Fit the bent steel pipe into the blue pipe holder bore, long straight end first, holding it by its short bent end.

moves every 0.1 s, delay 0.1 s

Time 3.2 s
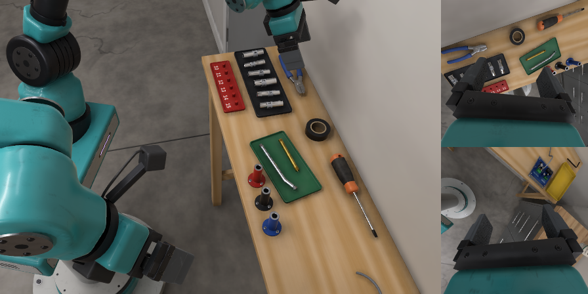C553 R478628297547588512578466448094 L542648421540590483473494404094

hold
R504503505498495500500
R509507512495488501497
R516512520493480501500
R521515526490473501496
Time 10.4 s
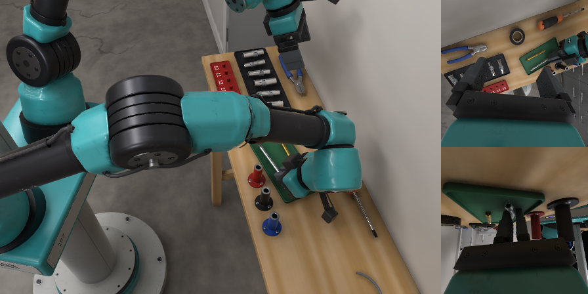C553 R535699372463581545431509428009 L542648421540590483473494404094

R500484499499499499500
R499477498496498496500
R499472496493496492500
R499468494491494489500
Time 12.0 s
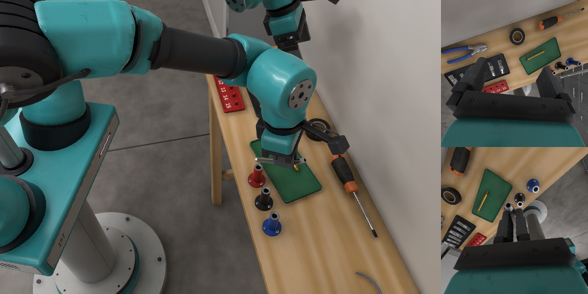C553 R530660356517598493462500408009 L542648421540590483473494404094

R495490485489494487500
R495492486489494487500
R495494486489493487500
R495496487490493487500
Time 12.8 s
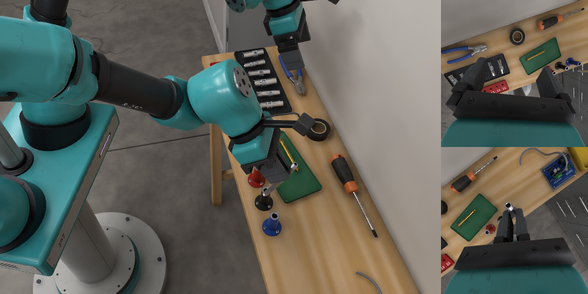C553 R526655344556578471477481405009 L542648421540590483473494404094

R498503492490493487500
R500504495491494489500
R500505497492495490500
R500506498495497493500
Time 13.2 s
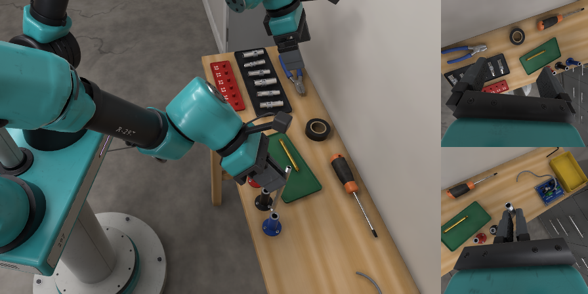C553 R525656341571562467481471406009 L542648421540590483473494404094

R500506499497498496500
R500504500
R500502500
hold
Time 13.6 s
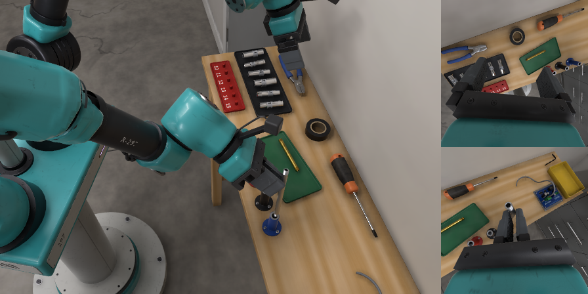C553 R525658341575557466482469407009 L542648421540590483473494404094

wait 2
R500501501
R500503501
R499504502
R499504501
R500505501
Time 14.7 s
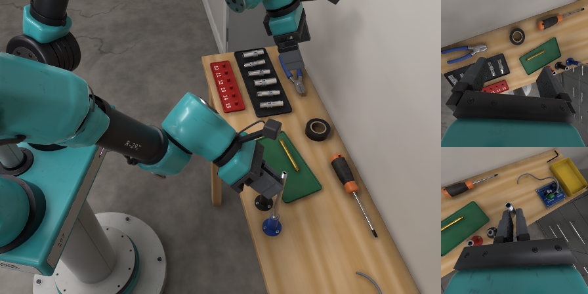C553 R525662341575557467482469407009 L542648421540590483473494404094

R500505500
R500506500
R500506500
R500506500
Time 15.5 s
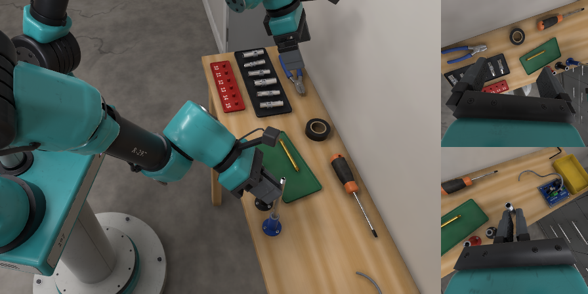C553 R525667342575557467482469407009 L542648421540590483473494404094

R500506500
R500506500
R500505500
R500505500
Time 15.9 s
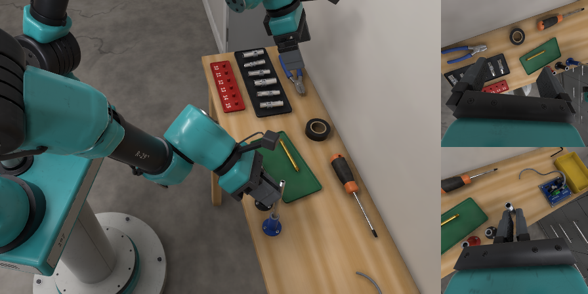C553 R525669342575557467482469407009 L542648421540590483473494404094

R500506500
R500506500
R500505500
R500505500
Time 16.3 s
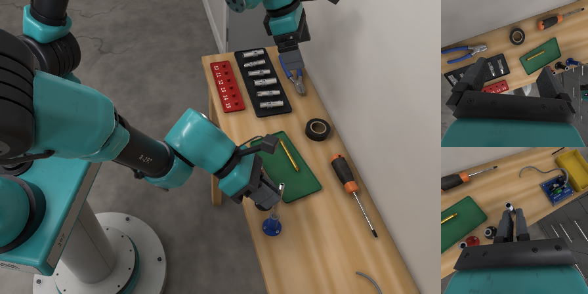C553 R525672341575557467482469407009 L542648421540590483473494404094

R499506500
R499506500
R500506500
R500500500
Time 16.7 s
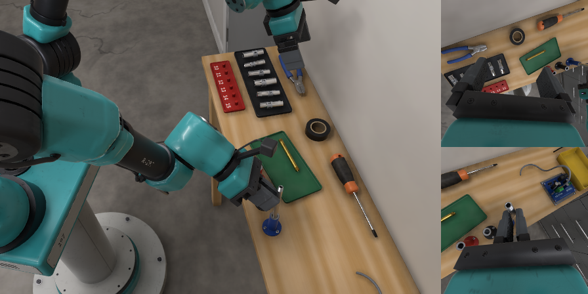C553 R525674342575557467482469407009 L542648421540590483473494404094

hold
hold
hold
hold
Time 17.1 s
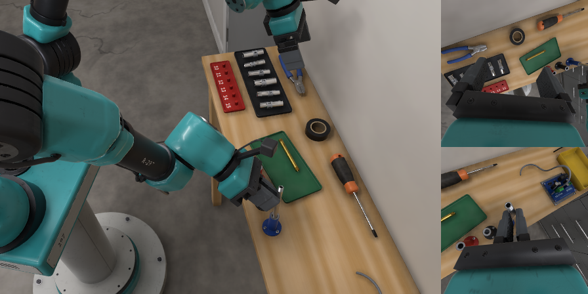C553 R525674342575557467482469407009 L542648421540590483473494404094

hold
R500500500500500500525
hold
hold
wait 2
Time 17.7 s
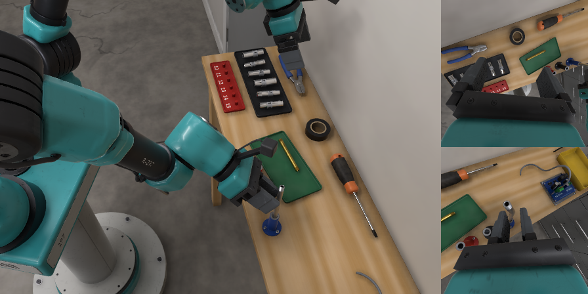C553 R525674342575557467482469407027 L542648421540590483473494404094

hold
R500500500500500500540
R495496502500500500540
R488490505500500500540
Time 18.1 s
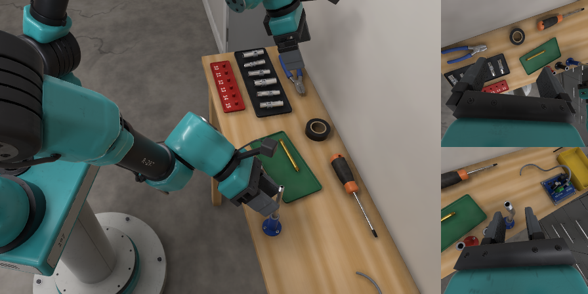C553 R525674342575557467482469407043 L542648421540590483473494404094

R479481509500500500540
R471473513500500500533
R469467514
R470466513
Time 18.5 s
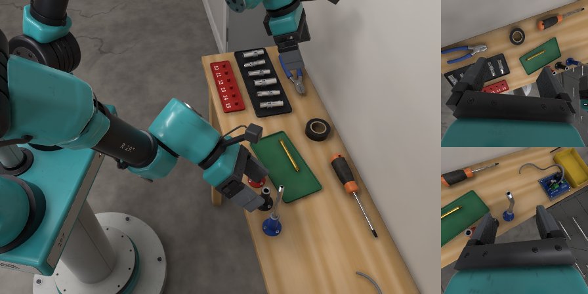C553 R516666345575557467482469406079 L542648421540590483473494404094

R476471510
R483479507
R492488504
hold
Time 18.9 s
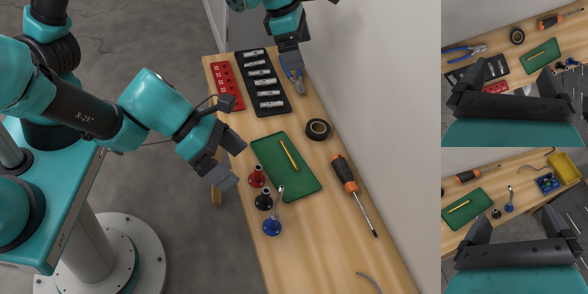C553 R506654350575557467482469407094 L542648421540590483473494404094

hold
hold
hold
R500500500
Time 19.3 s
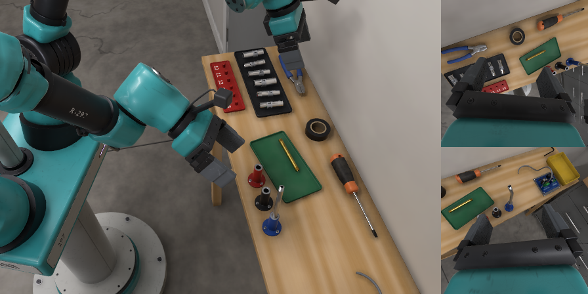C553 R505653350575557467482469407094 L542648421540590483473494404094

hold
hold
hold
hold
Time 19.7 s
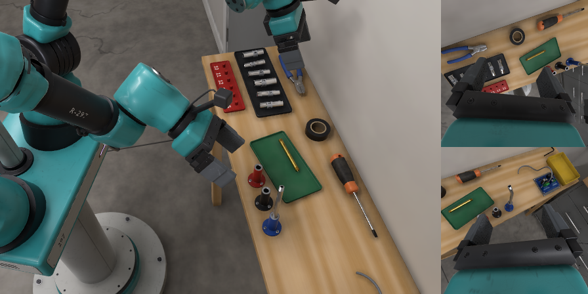C553 R505653350575557467482469407094 L542648421540590483473494404094

done
